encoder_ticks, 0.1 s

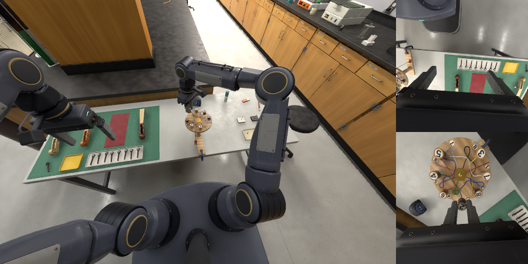R joints 1 51 44 75 -49 83 -1, 527 -43 220, 0 0 -100, -76 64 0, 19. L joints -17 -12 -7 102 -21 93 10, 302 281 376, 0 0 -100, 0 100 0, 110. Torso joints 530. Camera 42 -11 731, 54 -9 -83, -16 -99 0
2056,2624,2549,2897,1487,2991,2037,19,1850,1912,1966,3213,1806,3106,2161,110,530

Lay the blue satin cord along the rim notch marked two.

2058,2591,2612,2926,1491,3038,1936,14,1850,1912,1966,3215,1806,3105,2161,110,530
